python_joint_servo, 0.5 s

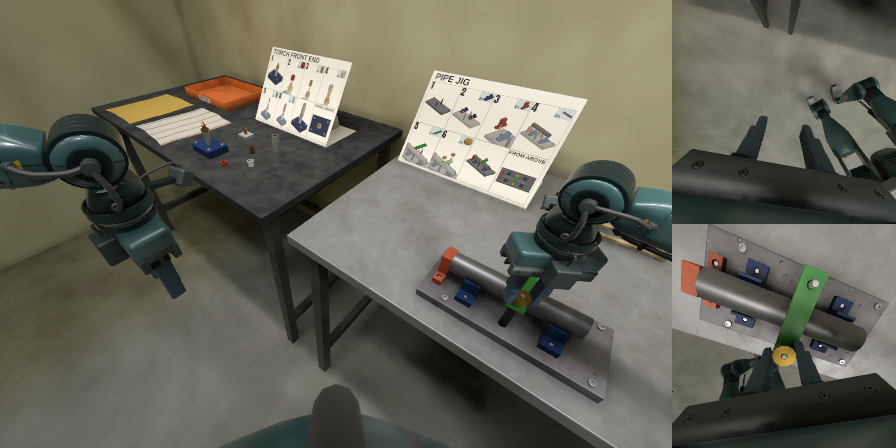R joints 61 67 -64 116 -100 94 52, 397 -308 927, 0 0 -100, -11 -99 0, 30. L joints 119 59 -121 120 -80 79 16, 387 254 984, 0 0 -100, -65 -76 0, 46. Torso joints 399. Base. Head 0 41. Camera 113 0 1334, 75 0 -66, 0 -100 0
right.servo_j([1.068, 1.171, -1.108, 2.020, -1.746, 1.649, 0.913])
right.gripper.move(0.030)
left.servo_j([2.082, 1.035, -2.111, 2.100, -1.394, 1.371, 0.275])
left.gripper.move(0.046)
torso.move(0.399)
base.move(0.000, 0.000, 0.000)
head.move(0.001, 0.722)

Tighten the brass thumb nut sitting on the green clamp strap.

right.servo_j([1.066, 1.172, -1.107, 2.023, -1.746, 1.649, 0.930])
right.gripper.move(0.042)
